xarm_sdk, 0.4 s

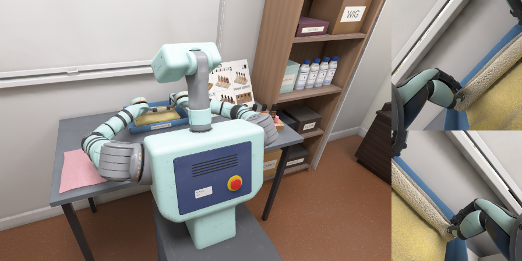R 753 -106 62, 45 1 -89, 89 1 45, 3, tips 13 29 104, 18 44 106, 5 44 106. L 750 89 63, 45 0 -89, -89 -1 -45, 3, tips 14 -34 102, 18 -51 105, 3 -50 106. Base. Camera -399 237 707, 76 -33 -56, -37 -93 4
right.set_servo_cartesian([752.7, -106.1, 62.4, 153.1, -0.2, 90.6])
right.set_gripper_position(31)
right.move_thumb(13.2, 28.7, 104.3)
right.move_index(18.5, 44.2, 106.1)
right.move_middle(4.8, 44.4, 106.2)
left.set_servo_cartesian([750.0, 88.7, 62.9, -153.0, 0.1, -89.6])
left.set_gripper_position(33)
left.move_thumb(14.1, -34.4, 101.9)
left.move_index(18.3, -50.6, 105.4)
left.move_middle(3.4, -49.8, 105.5)
base.move(0.0, 0.0, 0.0)

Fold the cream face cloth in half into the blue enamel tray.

right.set_servo_cartesian([724.8, -106.8, 49.9, 158.0, -0.2, 90.6])
right.set_gripper_position(6)
right.move_thumb(14.8, 49.9, 95.6)
right.move_index(15.8, 26.2, 98.1)
right.move_middle(4.3, 35.2, 101.1)
left.set_servo_cartesian([723.1, 88.6, 49.1, -157.9, -0.1, -89.6])
left.set_gripper_position(0)
left.move_thumb(15.1, -46.9, 96.7)
left.move_index(17.1, -37.0, 99.9)
left.move_middle(3.8, -42.5, 101.8)
base.move(0.0, -0.1, 0.0)
